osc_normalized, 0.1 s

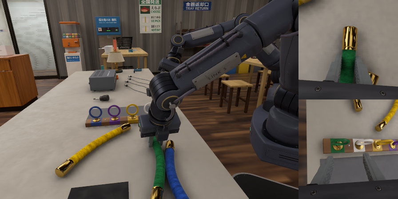R 521 211 125, -6 61 -79, 73 57 38, 54. L 435 468 18, 32 -32 -89, -71 -70 0, 23. Camera 184 909 341, 49 -80 -33, -86 -52 -2

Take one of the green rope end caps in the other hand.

[0.000, 0.000, 0.000, 0.000, 0.000, 0.000, 0.01, 0.000, 0.000, 0.000, 0.000, 0.000, 0.000, 1.00]
